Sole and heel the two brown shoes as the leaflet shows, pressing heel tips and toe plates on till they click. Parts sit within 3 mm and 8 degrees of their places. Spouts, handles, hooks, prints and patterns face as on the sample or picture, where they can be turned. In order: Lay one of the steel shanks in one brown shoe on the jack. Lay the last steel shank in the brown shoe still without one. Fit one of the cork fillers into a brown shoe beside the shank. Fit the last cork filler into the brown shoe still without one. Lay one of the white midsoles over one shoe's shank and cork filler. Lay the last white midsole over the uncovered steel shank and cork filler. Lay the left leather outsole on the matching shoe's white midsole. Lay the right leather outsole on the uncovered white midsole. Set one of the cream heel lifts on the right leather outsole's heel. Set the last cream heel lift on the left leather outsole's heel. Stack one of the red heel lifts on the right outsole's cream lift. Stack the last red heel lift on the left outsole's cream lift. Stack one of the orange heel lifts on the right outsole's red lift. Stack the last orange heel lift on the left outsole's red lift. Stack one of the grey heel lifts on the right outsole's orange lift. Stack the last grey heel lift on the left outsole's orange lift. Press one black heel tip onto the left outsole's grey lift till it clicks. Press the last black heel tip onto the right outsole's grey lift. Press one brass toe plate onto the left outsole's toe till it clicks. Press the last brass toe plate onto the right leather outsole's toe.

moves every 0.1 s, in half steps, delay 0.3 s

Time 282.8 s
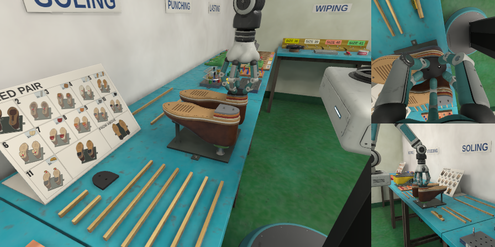C528 R546553418500600502495502400041t500475644i531489647m518525646r483524645l469489647e599416371

Rt500493501r496505501l494499500
Rt500498500i502500500l498500500
hold
hold
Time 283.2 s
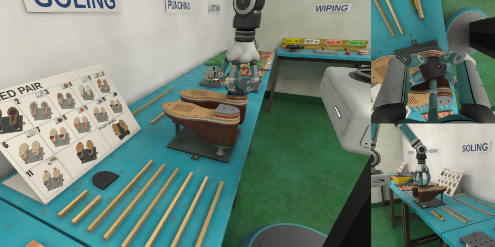C528 R546553418500600502495502400056t500464647i534488646m521529647r479529646l466489646e599416371

hold
R500492500m500499500
R495486497t500499500i501500500m501500500r499501500l499499500
R479480488500498500500
R460480477500494500500m500501500
R436486462500490500500
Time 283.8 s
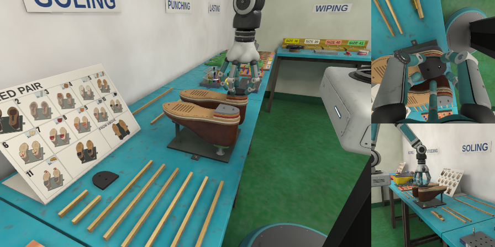C528 R546552418500600502495502400061t500462647i537488647m523531647r478531646l464488646e599416371

R417494451500488500500
R405502447500488500500
R402506445497488500500
R401510442497486500500
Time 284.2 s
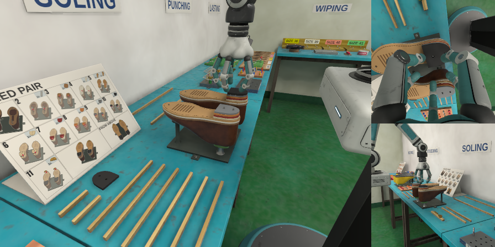C528 R537549413500600502499502400063t500461647i537488647m523532647r477532647l463488646e598416370

R401512442499486502500
R403514443499486502500
R404516445499488502500
R404520445499488502500
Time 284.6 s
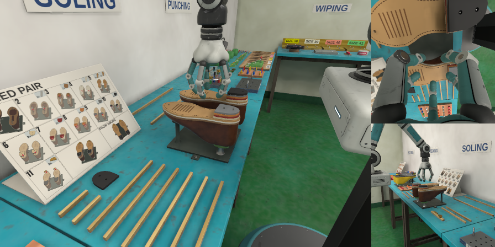C528 R516550401501600502508502400063t500461647i537488647m523532647r477532647l463488646e586419371

R406526446498488503500
R410532446498488503500
R411536449499488502500
R413542450499488502500
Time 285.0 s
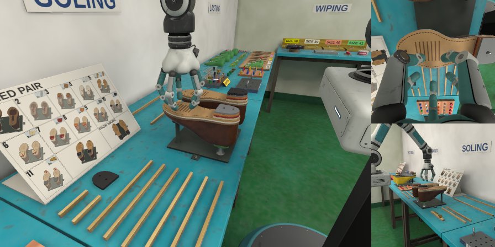C528 R495554389501600502518502402063t500461647i537488647m523532647r477532647l463487646e570426370

R414548452499488502500
R417552451499488502500
R417556451499488502500
R417560454499488502500
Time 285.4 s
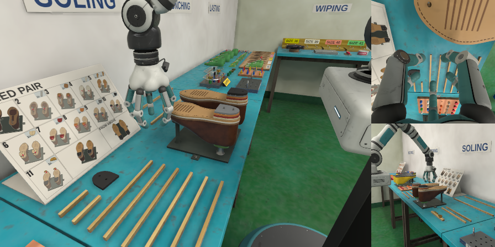C528 R477561379501600502526501403063t500461647i537488647m523532647r477532647l463487646e554436367

R421560456499490502500
R428554459498490503500
R441544466498492503500
R460530477499494502500
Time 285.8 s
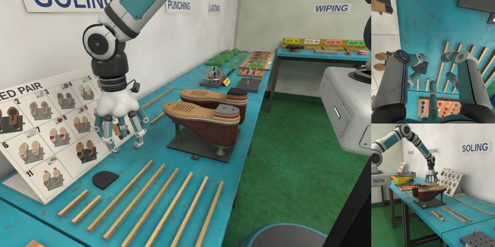C528 R456574367501600501535501406063t500461647i537488647m523532647r477532647l463487646e539453363

R478516489
R492504497
hold
R502498501
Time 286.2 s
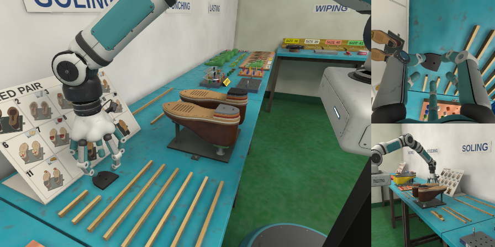C528 R443585359501600500541500409063t500461647i537488647m523532647r477532647l463487646e530468359

hold
hold
hold
hold
hold
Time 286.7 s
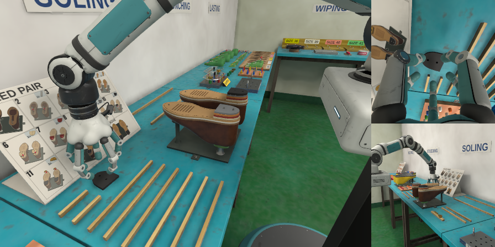C528 R442586358500600500541500409063t500461647i537488647m523532647r477532647l463487646e530470359

R504496501
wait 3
R502504501
R503514502
R504528501
R504536501
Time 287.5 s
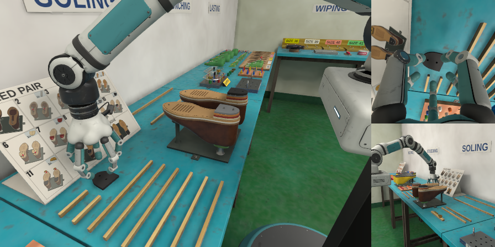C528 R442585358500600500541500409063t500461647i537488647m523532647r477532647l463487646e530470359

R503534500
R502526501
R502514501
R503506502
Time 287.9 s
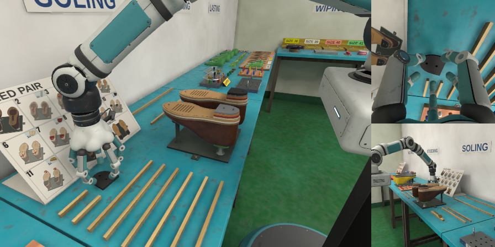C528 R442591358501600500541500409063t500461647i537488647m523532647r477532647l463487646e528473359

R504500501
hold
hold
Rt500502500i498500500m499498500r501499500l501501500
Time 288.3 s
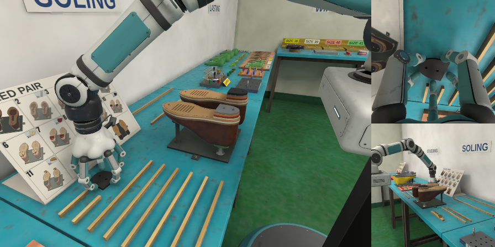C528 R442595359500600500541500409063t500461647i537488647m523532647r477532647l463487646e528476359

R502498501t500505500i495501500m497495500r503496500l504502500
Rt500505500
Rt500505500i495502500m497495500r503496500l504501500
Rt500501500i495502500m499499500r503496500l501500500
Ri495502500r500499500
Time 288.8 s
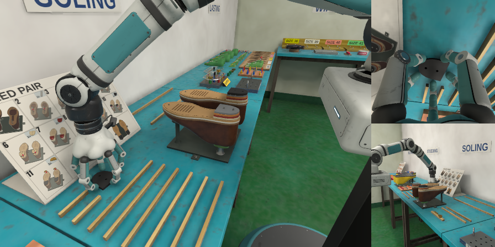C528 R442595358500600500541500409059t500463647i536488647m522530647r477531647l464488646e528476359

Rt500503499i498501499m497496498r502498499l503501499
Rt500507498i495502498m494492497r504495498l508502498
Rm495493497r505494497
Ri495502498
R503498500i495502498r504495498l506502498
Ri495502498m496495498
